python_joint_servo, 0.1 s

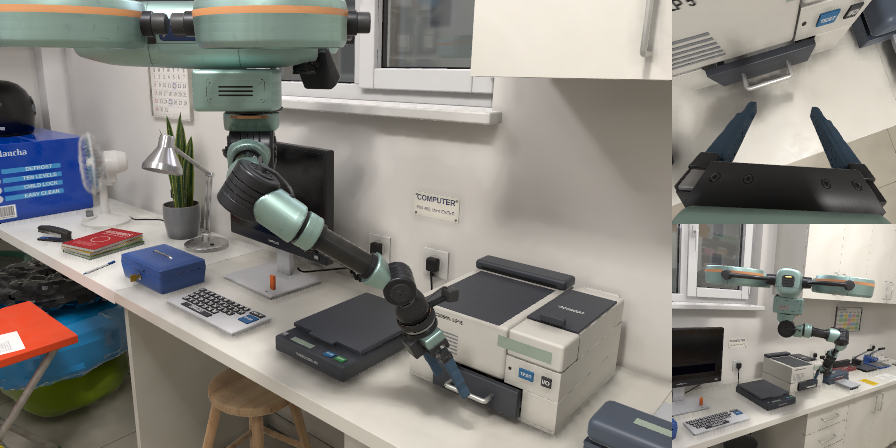R joints 90 89 -123 96 -82 29 -24, 447 -251 105, 45 18 -87, 37 -93 0, 80. Torso joints 647. Camera 205 -1250 685, 2 96 -26, 100 -2 0
arm.servo_j([1.569, 1.545, -2.154, 1.673, -1.433, 0.511, -0.421])
arm.gripper.move(0.080)
torso.move(0.647)

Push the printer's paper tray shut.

finish()
